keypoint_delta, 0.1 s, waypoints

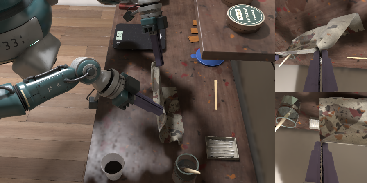R 49 611 458, 75 66 0, 0 0 100, 2. L 63 612 644, 19 83 -53, 43 42 80, 3. Camera 790, -1 76 65, 100 1 0

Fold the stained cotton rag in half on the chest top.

R464535501474527498473527507 L469536486460525543469524530
